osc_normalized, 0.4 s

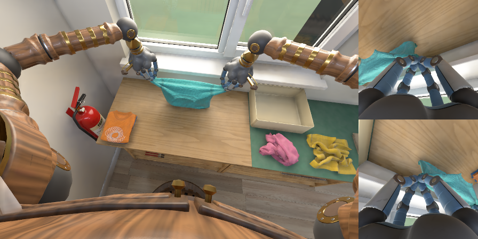R 689 -155 1119, 8 16 -98, 18 97 17, 5, tips 0 -12 180, 12 0 181, 0 12 181, -10 -3 179. L 691 262 1119, 8 -15 -98, -25 95 -17, 2, tips 0 11 180, 11 -3 180, 1 -11 181, -13 -1 180. Base. Camera 103 11 1785, 46 7 -88, 15 -99 0

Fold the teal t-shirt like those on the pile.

[-0.229, 0.000, -0.200, -0.004, 0.039, 0.014, 1.00, 0.000, 0.000, 0.000, 0.000, 0.000, 0.000, 0.000, 0.000, 0.000, 0.000, 0.000, 0.000, -0.224, 0.005, -0.203, 0.001, 0.044, -0.010, 1.00, 0.000, 0.000, 0.000, 0.000, 0.000, 0.000, 0.000, 0.000, 0.000, 0.000, 0.000, 0.000, 0.000, 0.000, 0.000]
